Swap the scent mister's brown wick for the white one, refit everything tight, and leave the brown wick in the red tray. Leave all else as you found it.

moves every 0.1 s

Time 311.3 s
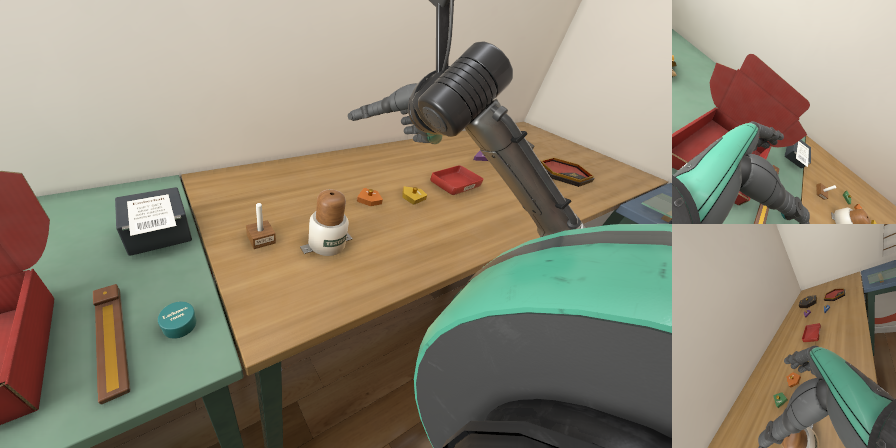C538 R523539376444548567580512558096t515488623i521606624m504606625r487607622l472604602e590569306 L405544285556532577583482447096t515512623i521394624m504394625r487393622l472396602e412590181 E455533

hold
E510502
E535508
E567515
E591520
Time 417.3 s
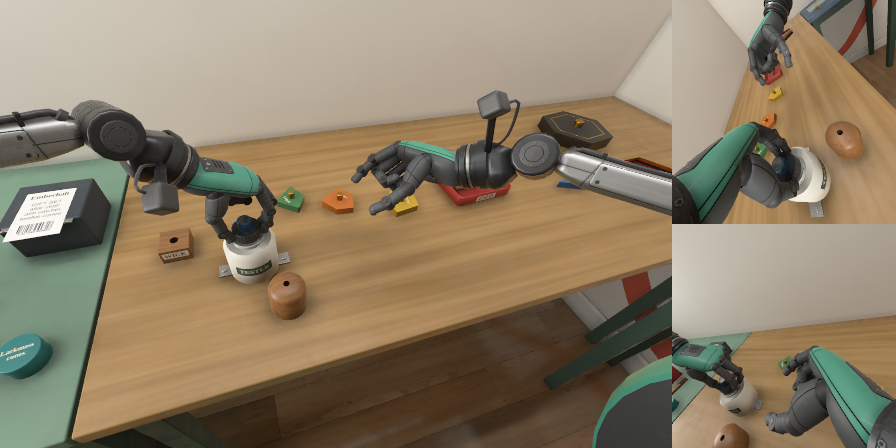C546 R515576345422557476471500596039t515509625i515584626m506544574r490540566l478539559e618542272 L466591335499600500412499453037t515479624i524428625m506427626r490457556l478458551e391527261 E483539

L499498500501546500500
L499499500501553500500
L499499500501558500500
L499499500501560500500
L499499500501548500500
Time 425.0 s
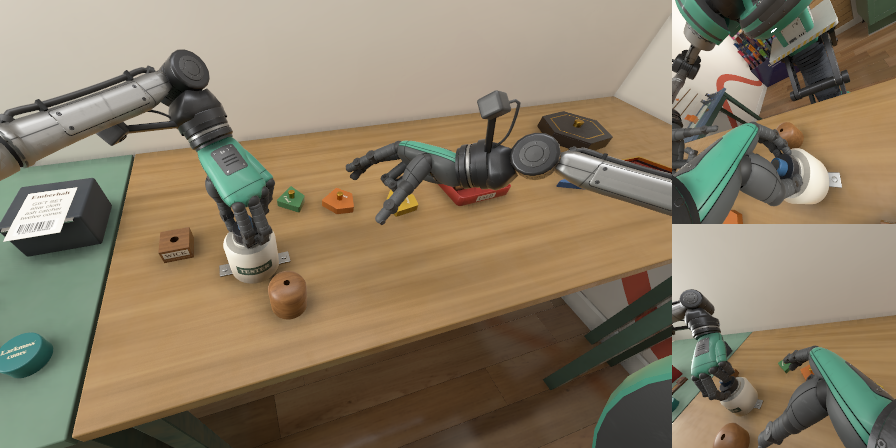C546 R515576345422557476471500596096t515488623i523605624m506602625r490540566l478539559e618542272 L466590334500600499431501572032t523476624i524431625m506427625r490457556l478458551e417539280 E483539

R499502498t500504501i501492501m500495500 Lt492491498i500503499m501507498
R494506492t500510501m500489500 Lt498498500i500501500m500501500
R488511485t499508501i500493501m500490500 Lt500501500i500499500m500499500
R483514479t499506500i500495500 Lt498501500i500498500m500498500
R480516475t500502500i500498500m500499500 L501496502t497502500i500498500m500498500e501494501
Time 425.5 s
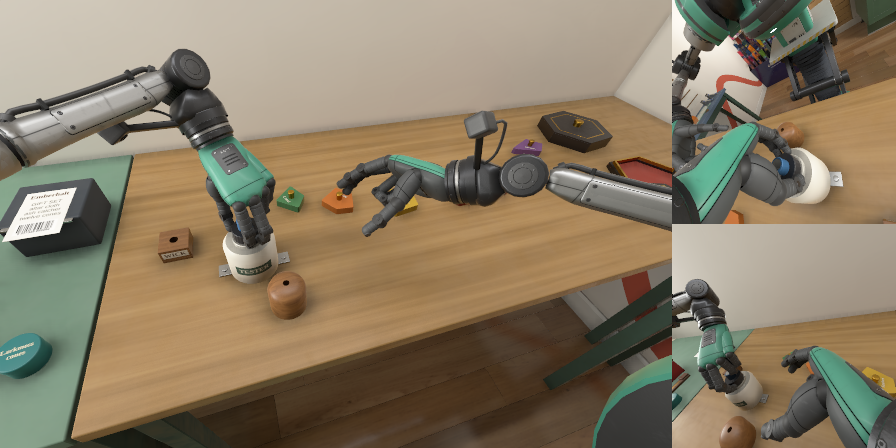C546 R510580339422558476471500596083t515497624i524596626m506594625r490540566l478539559e618542272 L466590334500600499431501572036t526478624i524429625m506426625r490457556l478458551e418538280 E483539

R479517473t500509501i500496500m500496500r500500499l501500499 L500486501t497502500i500498500m500498500e499489501
R479517473t500502500i500499500m500499500r500500501l501500500 L500473500t495508500i499492500m500493500r500501502l500501502e498486500
R479517473t500507500i500497500m500497500r500500499l500500499 L499461500t492515500i499485500m500488500r500501504l500501503e499483500
R481515474t500498500i500501500m500501500r500500501l500500501 L496458499497494499500t493518500i499483500m500484500r500503505l501503504e496484498
R484513479i500501500 L488468498491482495500t495517500i500484500m500484500r500501506l501501505e485493492
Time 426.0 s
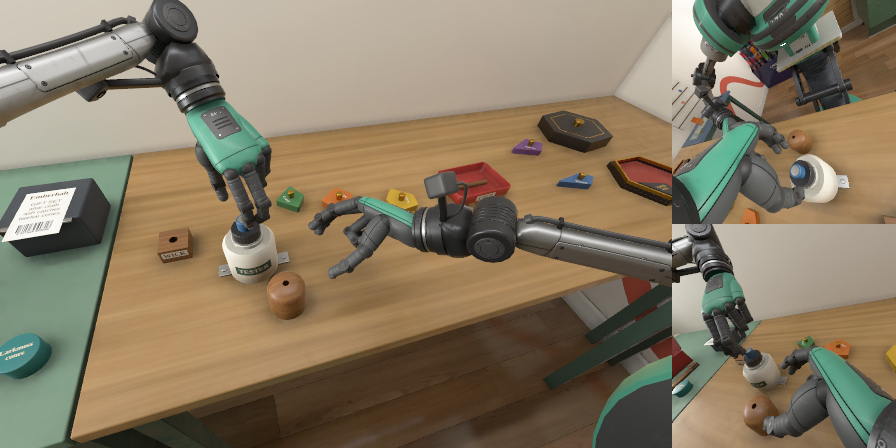C546 R498589325422557476471500596073t515504625i524592626m506591625r490540565l479539559e616551271 L465575334501600499429501570065t518493624i524413625m506413625r490459560l478460554e417531280 E483539

R488509487i500501500m500502500 L481480496486471492500t498510500m500490500e472503486
R494504494 L477492495484467491500m500496500r500499503l500500503e465510480
L476498495484466490500r500500502e462514475
R500499500 L477500494484465490500r500500502l500500502e460515470
L477500493483465490500e461514467
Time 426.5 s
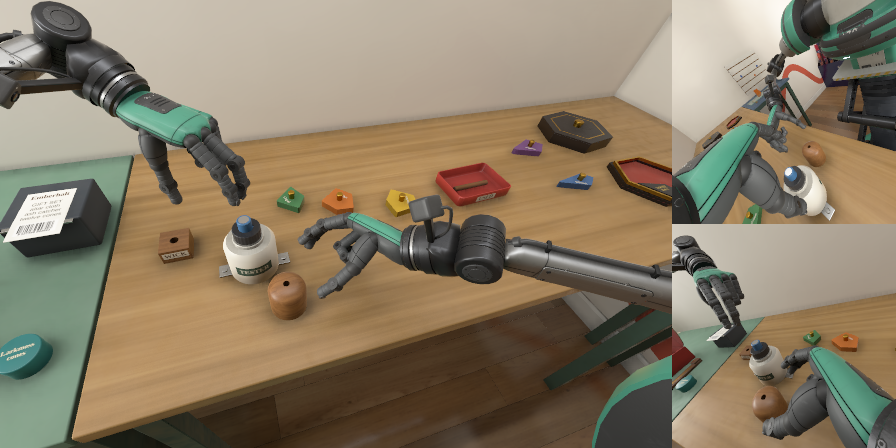C546 R495592322422558476471501596078t515500625i524593626m506593625r490540566l479539560e615556270 L457570332521596480406525523085t515503624i524404625m506403625r490460565l478461558e399536269 E483539

L477501493483465490500r500500501e462512462
L477500493484466490500e465513458
L477501492484466491500e469515454
L477500491484466491500e472510451
L477500491484465490500e475503449
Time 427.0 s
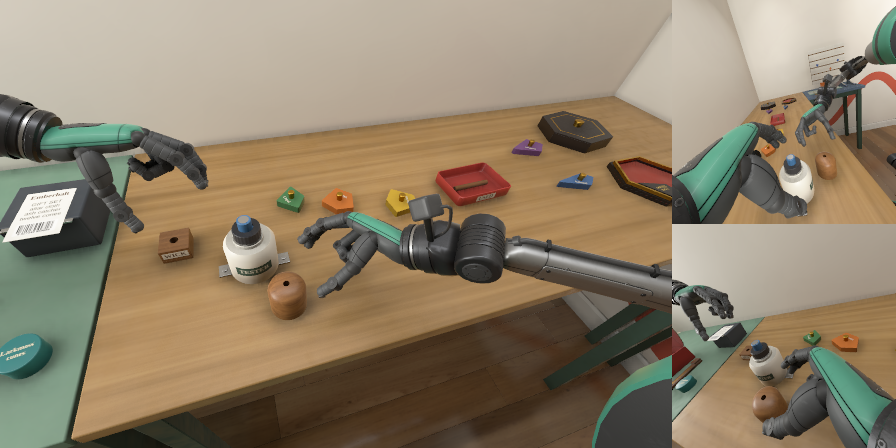C546 R495592322422558476471500596078t515500625i524593626m506593625r490540566l479539560e615556270 L446570328551583476419537454085t515503624i524404625m506403625r490460566l478461559e381542247 E483539

L478500491484465490500e479499450
L478501491484466490500e483494450
L479501491484466490500
L479500490484466491500
L480500490484466491500
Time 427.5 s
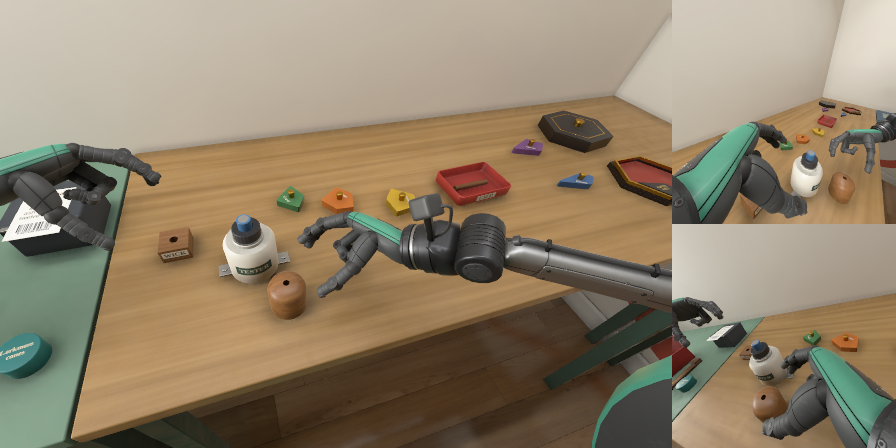C546 R495592322422558476471500596078t515500625i524593626m506593625r490540566l479539560e615556270 L434570323575566498477523405085t515503624i524404625m506403625r490460566l478461559e372539220 E483539

L481500490484466491500
L483500491486470491500
L487499493490477493500
L492499496493485495500
L496499499496492497500
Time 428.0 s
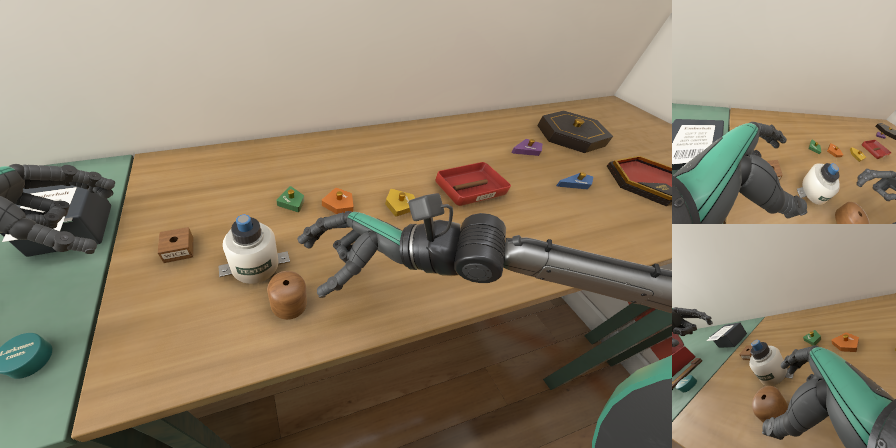C546 R495592322422558476471500596078t515500625i524593626m506593625r490540566l479539560e615556270 L426570321579558522526501404085t515503624i524404625m506403625r490460566l478461559e372534204 E483539

hold
hold
hold
R494505497
R488511495
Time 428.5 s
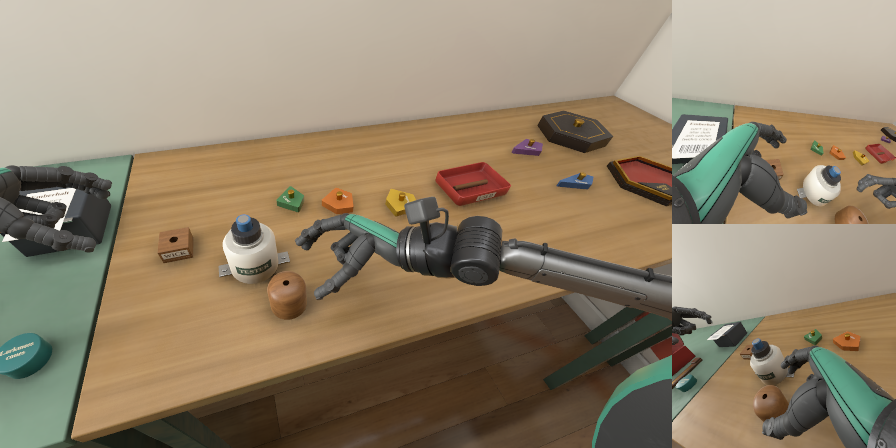C546 R494593321422558476471501596078t515500625i524593626m506593625r490540566l479539560e614558270 L426570321579557523529500404085t515503624i524404625m506403625r490460566l478461559e372534204 E483539

R481517494
R477521493501500501500
R478520493
R482518494500501500500
R486514495
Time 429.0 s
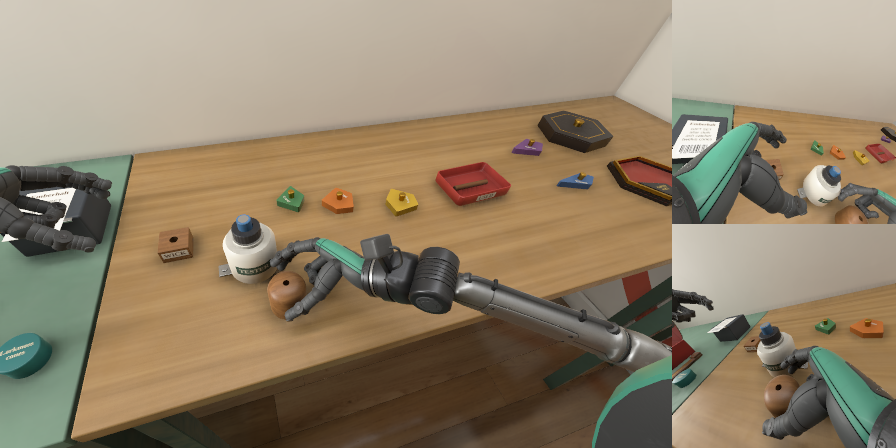C546 R483604318421557477472500596078t515500625i524593626m506593625r490540566l479539560e605575268 L426570321579557523529500404085t515503624i524404625m506403625r490460566l478461559e372534204 E483539

R489511496
R494506498
R498502499
hold
Ri500498500m500497500
Rt500503500i500496500m500495500
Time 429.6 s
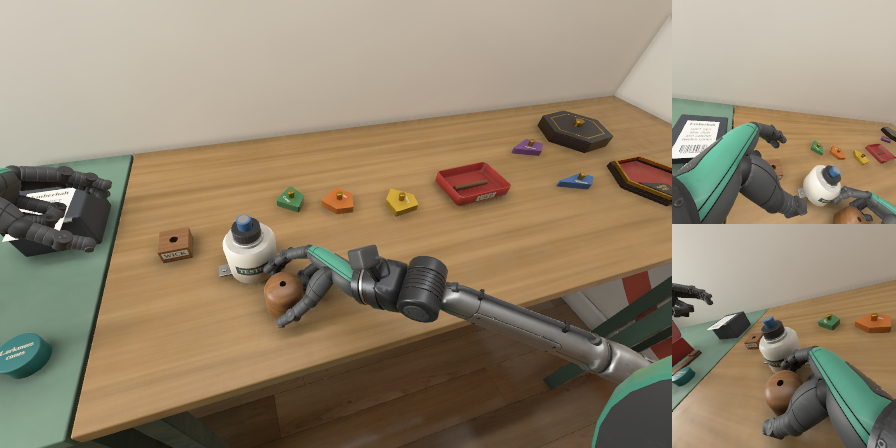C546 R481606317421557477472500596077t515500625i524593626m506593625r490540566l479539560e602579267 L426570321579557523529500404085t515503624i524404625m506403625r490460566l478461559e372534204 E483539

Ri500496500m500495500
Ri500496500m500495500
Rt500503500i500496500m500495500
Ri500496500m500495500
Rt500503500i500495500m500495500
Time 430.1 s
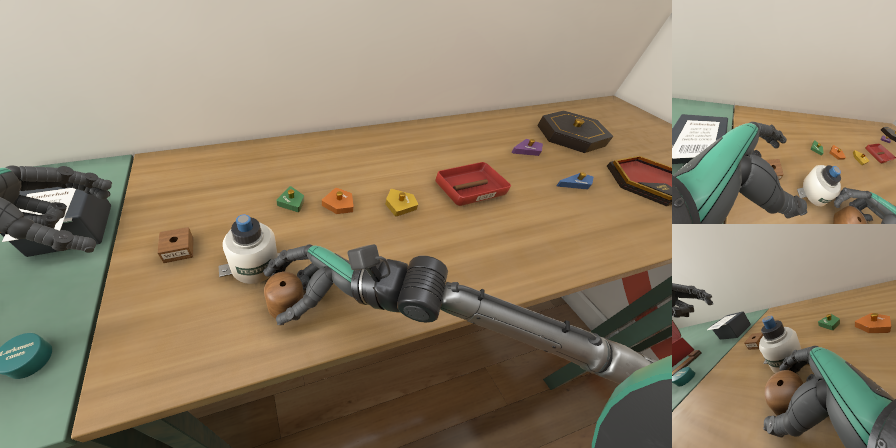C546 R481606317421557477472500596065t515505625i524586626m506584625r490540566l479539560e602579267 L426570321579557523529500404085t515503624i524404625m506403625r490460566l478461559e372534204 E483539

R500500500t500503500i500495500m500495500
Ri500495500m500495500
Rt500503500i500495500m500495500
Ri500495500m500495500
Rt500503500i500495500m500495500
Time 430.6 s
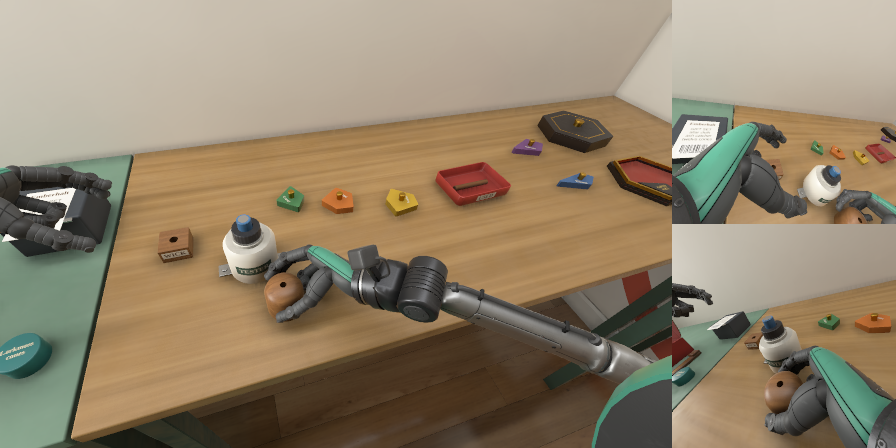C546 R481606317421557477472500596055t515508625i524578626m506577625r490540566l479539560e602579267 L426570321579557523529500404085t515503624i524404625m506403625r490460566l478461559e372534204 E483539

Rt500499500i500495500m501500500
Ri500495500m500501500
Ri500495500
Ri500494500
Rt500506500i500497499m500496499l500500499
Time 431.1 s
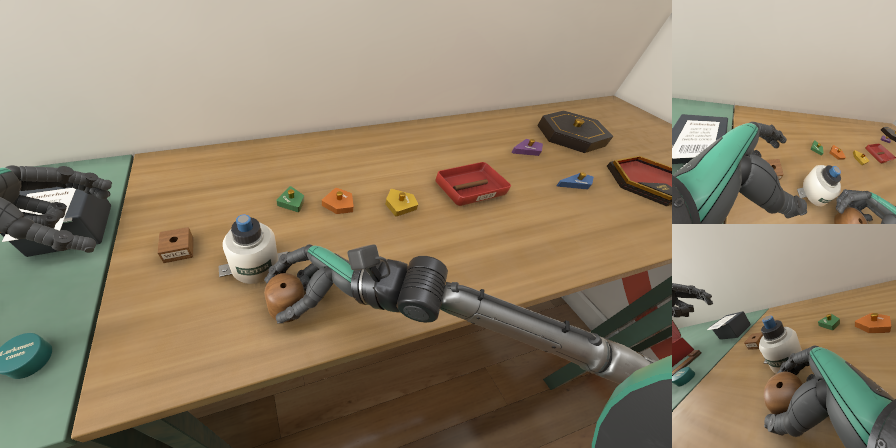C546 R481606317421557477472500596053t515506625i524571626m506577626r490540566l479539560e602579267 L426570321579557523529500404085t515503624i524404625m506403625r490460566l478461559e372534204 E483539

Rt501520498i499492498m500490497r500500497l500500498
Rt502533494i498487496m500485495l501500497
Rt502534494i498485496m500486496r500500497
R500498500t501534493i498482495m499482495r500500497l501501497
R500489500i498481495m499481495
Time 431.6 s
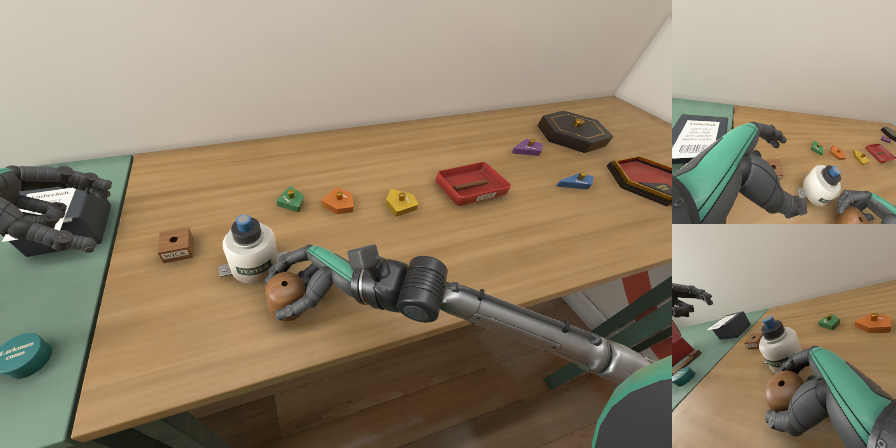C546 R481606317421557477472500596046t516512624i524570625m506575625r490540563l479539557e602579267 L426570321579557523529500404085t515503624i524404625m506403625r490460566l478461559e372534204 E483539

R500478500i498482495r500500497l500500498
R500465500m500483495r500501497l500500498
R501457500e504487514
R500451500r500501498l500501498
R498449502
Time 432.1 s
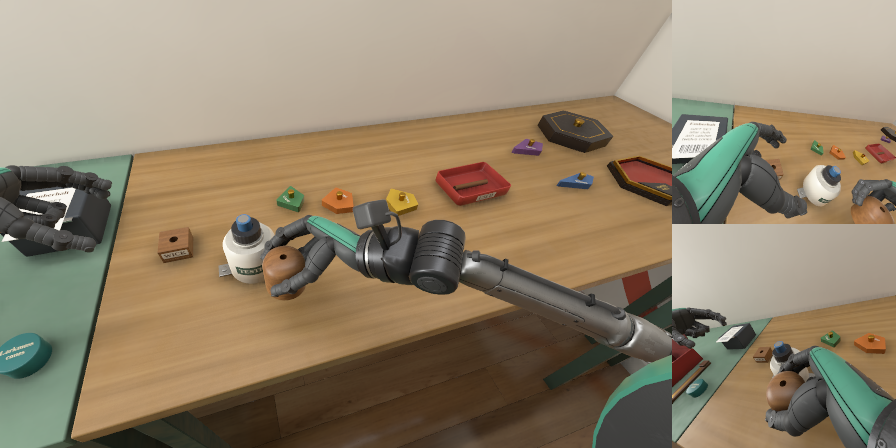C546 R481587317421557477472500596043t517513624i524568625m506573625r490542558l479540553e604575272 L426570321579557523529500404085t515503624i524404625m506403625r490460566l478461559e372534204 E483539

R490453510t499532493r500501498l500501498
R481461520
R473476530
R468490535
R471503532501500500500 L500500500
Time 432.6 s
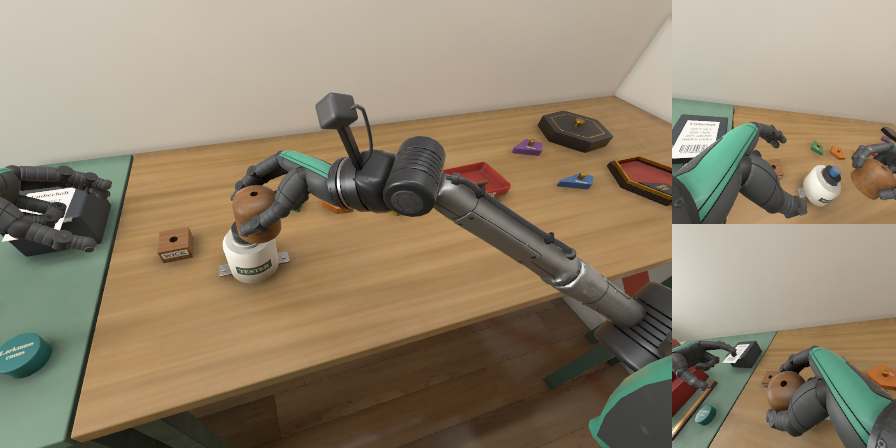C546 R470570329421557476471501596042t516513624i524567625m506573625r490543556l478541551e588578287 L426570321579557523529500404085t515503624i524404625m506403625r490460566l478461559e372534204 E483539

R478511524
R488517514
R495519506
R499513502
hold
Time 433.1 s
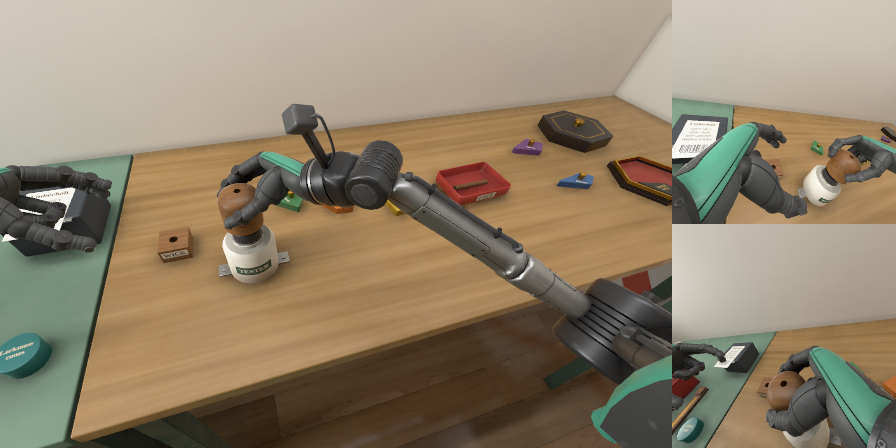C546 R464577336421557477471500596042t516513624i524567625m506573625r490543556l478541551e581581289 L426570320579557523529500404085t515503624i524404625m506403625r490460566l478461559e372534204 E483539

hold
hold
R500502500501500500500
R500503500502500499500
R499505501502500499500
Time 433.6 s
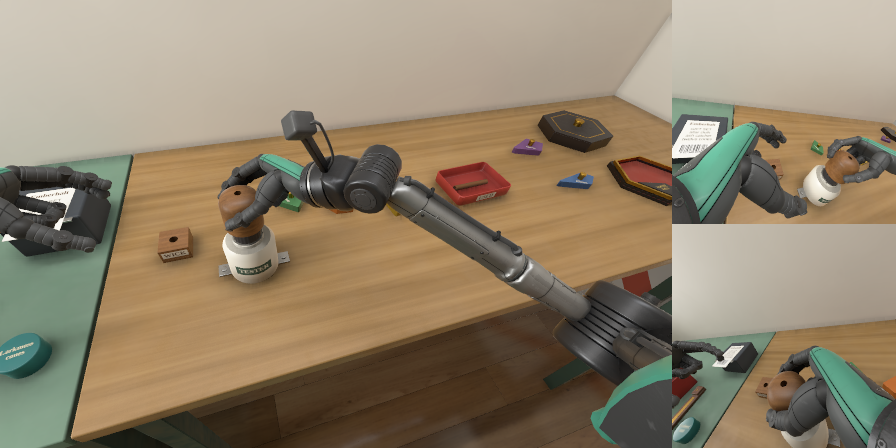C546 R464578336422558478472499596042t516513624i524567625m506573625r490543556l478541551e581581289 L426570320579557523529500404085t515503624i524404625m506403625r490460566l478461559e372534204 E483539

R499506501502500499500
R500512500502500500500
R500517500e504502495
R500516500
R500513500
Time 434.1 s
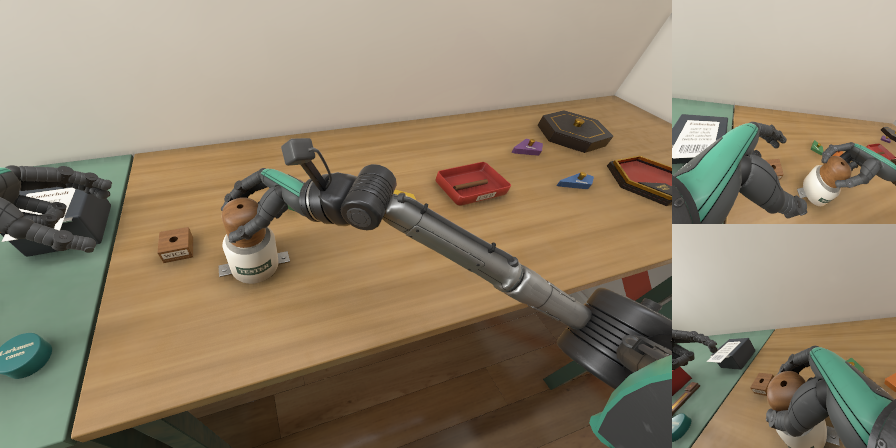C546 R463586336422559479471496596042t516513624i524567625m506573625r490543556l478541551e582582287 L426570321579557523529500404085t515503624i524404625m506403625r490460566l478461559e372534204 E483539

R500511500
R500510500
R500512500t499532493i498486496m499483494r499500500l500501500
R500515500
R500514500
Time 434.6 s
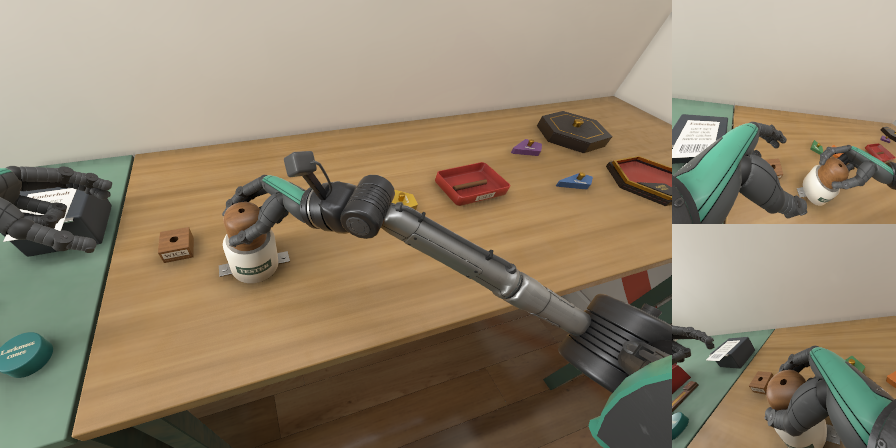C546 R463588337421558480471494596041t519514624i525567625m507573625r489543555l478542551e582583286 L426570321579557523529500404085t515503624i524404625m506403625r490460566l478461559e372534205 E483539

Rt500531493i497486496m499484495
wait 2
R500508500t498527494i498487496m499486495
R500505500t497519497i498491498m499489497
R500501500t496514499i498493499m499492498
R500498500t496511499i498495499m499493498
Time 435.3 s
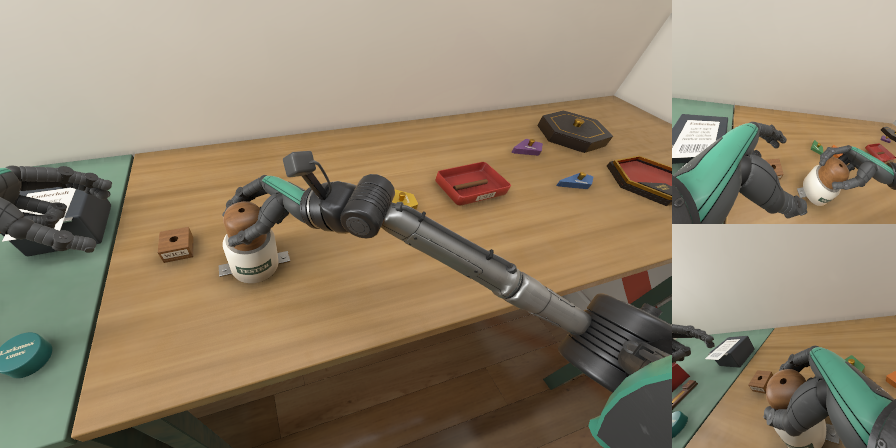C546 R463588336422559479471495596041t520514624i524567625m507573625r489543556l478542551e582583286 L426570321579557523529500404085t515503624i524404625m506403625r490460566l478461559e372534204 E483539

R500495500t496508500i499496499m499494499
R500493500t497507500i499497499m500495499
R500493500t498506500m500496499
R501493500500500500500t500506500i500498500m500497499l501499500
Rt501506500r501499501l501499501
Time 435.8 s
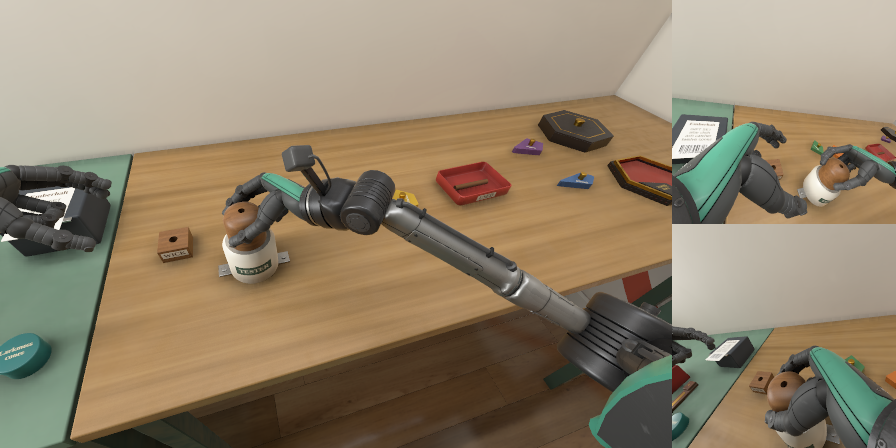C547 R463587336422559479472496596044t516511625i523568625m506573626r489543556l478542551e582583286 L426570320579557523529500404085t515503624i524404625m506403625r490460566l478461559e372534204 E483539

Rt502506500i500498500r501499502
Rt501504500i500499500m500498500
Rt500501500m500499500r499500500
Rt499499500i500500499m500500499r499501499l500500499
Rt499499500i500501500m500501500
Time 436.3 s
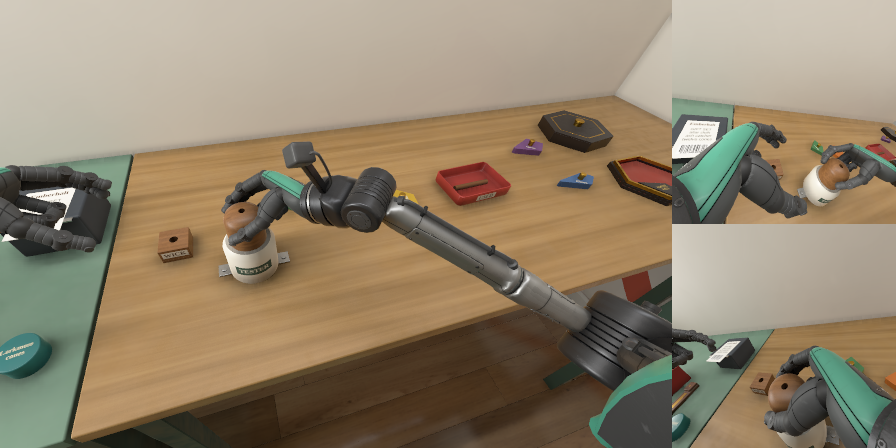C546 R464586337422559479472496596047t517509625i524569625m506574626r489543556l478541551e582583286 L426570320579557523529500404085t515503624i524404625m506403625r490460566l478461559e372534204 E483539

R501499500t500498500i500502500m500502500
R507495501t500498500i500503500m500503500
R513489504t500495500i500507500m500507500r500499501l500500501
R521483506t499491500i500518500m500512500r500500503l501499503
R527478508t499485499i500525498m500516499r500498506
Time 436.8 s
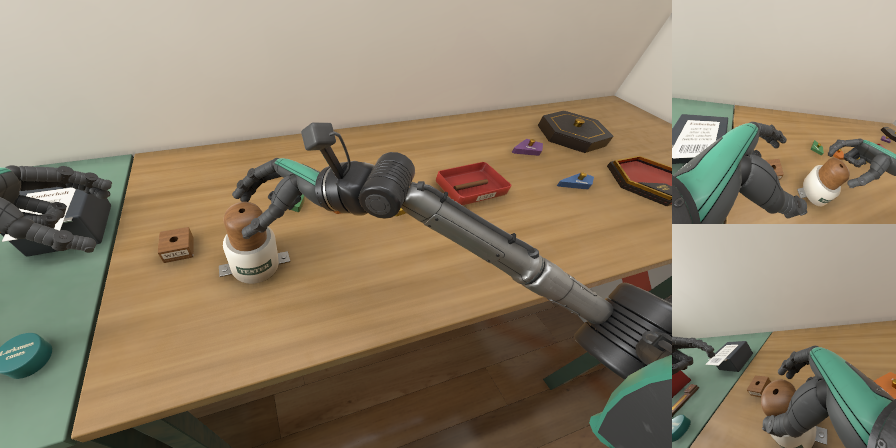C546 R470580338422559479472496596068t516501625i524584626m506585626r489542558l478540553e586580287 L426570320579557523529500404085t515503624i524404625m506403625r490460566l478461559e372534204 E483539

R532478509t499485498i499520499m500517499r500499503l501499505
R535480510t499489498i499512500m500516500r501497504
R538483512r501498504l500500503
R541485513m500505500
R541486513t500501501i500503500r500500502l500500502
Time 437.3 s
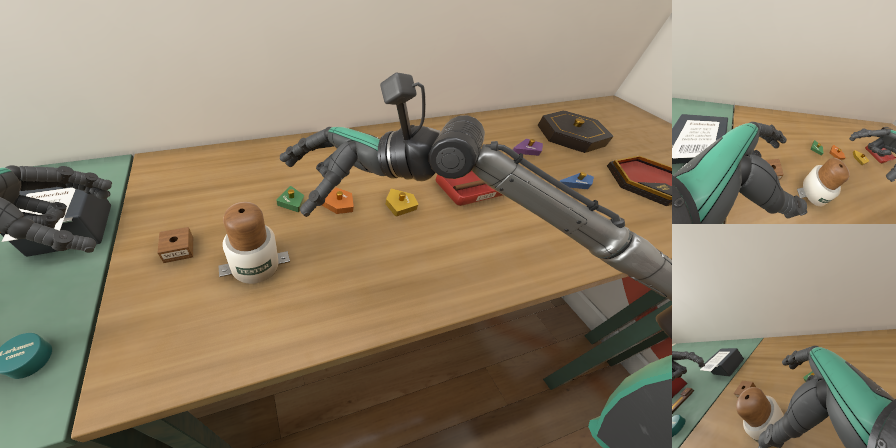C546 R488571344422559479472496596096t515488623i523601626m507604626r491539564l478540558e601567284 L426570321579557523529500404085t515503624i524404625m506403625r490460566l478461559e372534204 E483539

R538488511r500501502l501499502
R529491509
R520494507
R511497504 L500500500
hold
